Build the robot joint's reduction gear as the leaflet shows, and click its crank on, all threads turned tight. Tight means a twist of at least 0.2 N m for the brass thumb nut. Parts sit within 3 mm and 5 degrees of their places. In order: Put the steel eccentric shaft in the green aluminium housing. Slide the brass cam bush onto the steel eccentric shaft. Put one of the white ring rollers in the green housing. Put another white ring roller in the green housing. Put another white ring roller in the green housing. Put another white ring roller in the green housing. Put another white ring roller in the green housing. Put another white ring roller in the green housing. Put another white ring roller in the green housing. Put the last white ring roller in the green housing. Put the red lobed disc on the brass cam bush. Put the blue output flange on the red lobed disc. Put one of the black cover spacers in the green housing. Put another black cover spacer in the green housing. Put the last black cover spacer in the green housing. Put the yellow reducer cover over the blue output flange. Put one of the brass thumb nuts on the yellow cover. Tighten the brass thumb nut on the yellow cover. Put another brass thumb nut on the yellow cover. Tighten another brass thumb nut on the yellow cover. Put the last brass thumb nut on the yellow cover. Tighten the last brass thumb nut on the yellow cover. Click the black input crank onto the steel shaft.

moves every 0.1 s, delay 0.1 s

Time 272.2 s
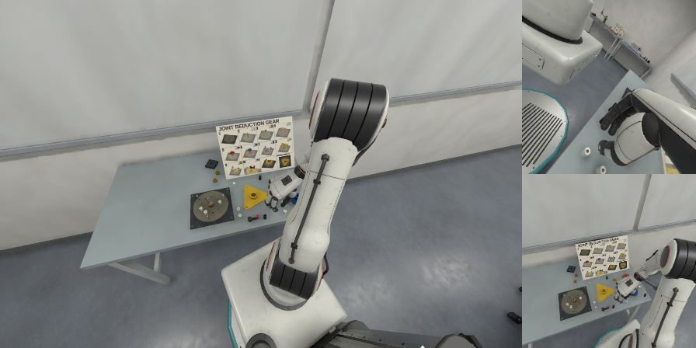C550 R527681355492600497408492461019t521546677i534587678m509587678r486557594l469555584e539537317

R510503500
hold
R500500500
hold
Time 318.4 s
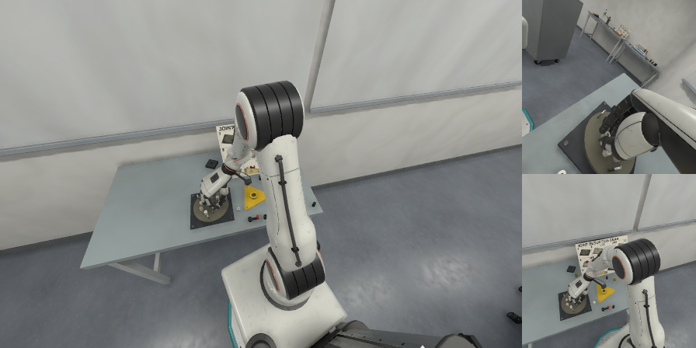C550 R450680357496600496412494452003t521555676i534577678m509580678r486559580l469559573e506538319

hold
Rr500502499
R500501499500500501500
R500502499
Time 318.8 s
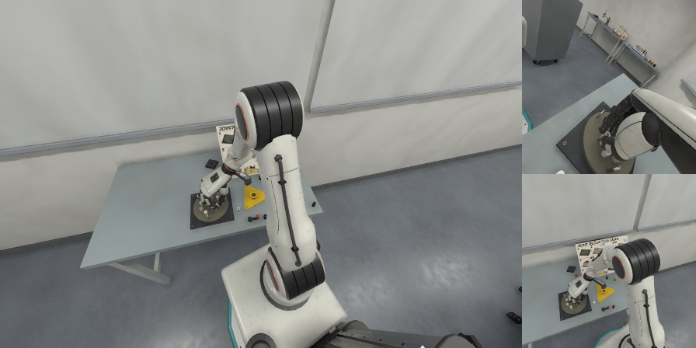C550 R450681357494600496412493453003t521555676i534577678m509580678r486561579l469560572e506539320

R501504499500500501500
R501506499
R501505499
hold
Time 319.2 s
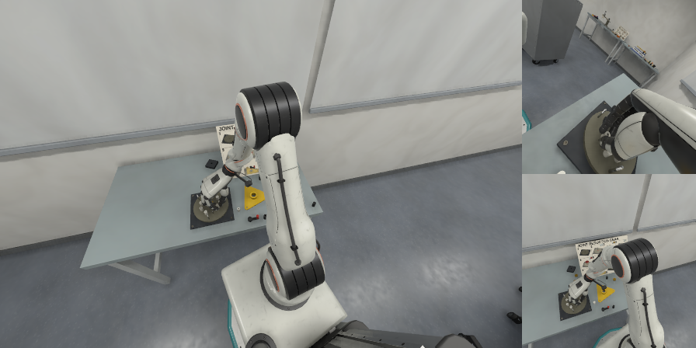C550 R450683357493600495412492453003t522555676i534577678m509580678r486561579l469560572e505540321

hold
hold
R500505500
R500510500
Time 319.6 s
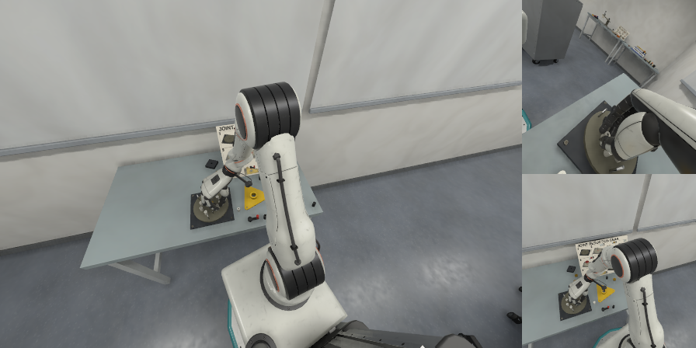C550 R450684357493600496412492453003t522555676i534577678m509580678r486561579l469560572e505540322

R501508499
Rt500506498i499497499
Rt501507498i499496499
Ri499497499m500497499
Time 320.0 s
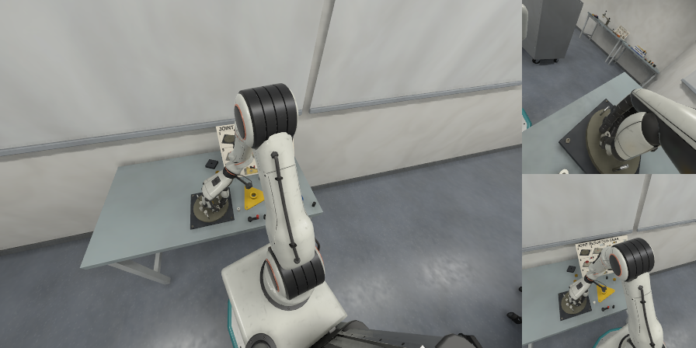C550 R450686357493600495412492453003t522554676i534578678m509580677r486561579l469560572e504541323

Rt500505499i499497499m500498499
Rt500502500i500499500m500499500
Rt500499500i500501500m500501500
Ri500501500m500501500
